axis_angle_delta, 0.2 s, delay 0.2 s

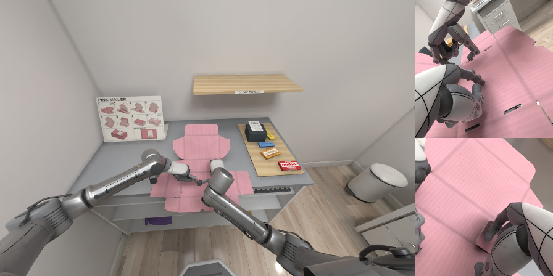R 553 -95 32, 20 -2 -98, 98 -10 20, 24, tips 15 23 122, 17 78 124, 7 47 80, -11 43 71. L 535 66 6, -1 -6 -100, -4 100 -6, 0, tips 27 -85 102, 31 -120 130, 5 -44 70, -11 -41 63. Base. Head -7 42. Camera 136 -9 681, 73 -9 -68, -12 -99 0

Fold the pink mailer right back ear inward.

right position: -0.5 -0.6 0.4; rotation: 0.92 0.39 -0.01 1.1; gripper: 2.4; thumb: 0.0 0.0 0.0; index: 0.0 0.2 0.0; middle: 0.0 0.0 0.1; ring: 0.0 0.0 0.1
left position: -0.1 0.2 -0.6; rotation: 1.00 -0.02 0.05 1.8; thumb: 0.0 0.0 0.0; index: -0.1 1.1 0.4; middle: 0.0 0.0 -0.1; ring: 0.0 0.0 0.0
base: 0.0 0.0 0.0
head: 0.2 0.1
